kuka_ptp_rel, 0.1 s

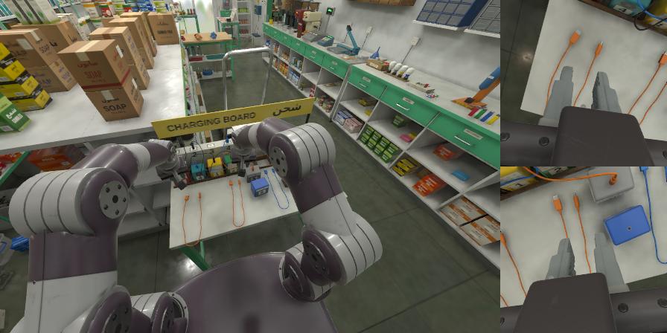R joints -10 1 42 84 -11 34 26, 505 -134 232, 35 -5 -94, -14 -99 0, 26. L joints -10 0 44 82 -11 36 27, 506 137 237, 34 6 -94, 16 -99 0, 25. Torso joints 700. Base. Camera 15 -22 774, 64 -19 -74, -29 -96 0

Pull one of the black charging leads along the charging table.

R: PTP_REL {A1 0.10, A2 -0.03, A3 -0.01, A4 0.06, A5 0.10, A6 -0.05, A7 -0.16}
L: PTP_REL {A1 -0.11, A2 0.00, A3 -0.01, A4 -0.02, A5 -0.10, A6 0.05, A7 0.16}
SET_base({forward -4.5, left 0.2, turn_left 0.08})
